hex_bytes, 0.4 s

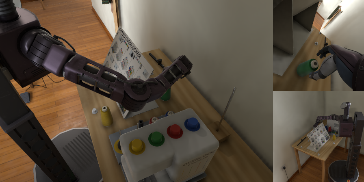R 137 652 695, 0 100 0, -23 0 97, 57, tips 13 4 104, 20 74 105, 5 74 105, -9 34 55, -18 33 50. Base. Camera 769, -2 72 70, 100 2 0

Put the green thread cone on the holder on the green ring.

8017FD8EA80080080044C800800800800800800800800800800800800800800800800800800
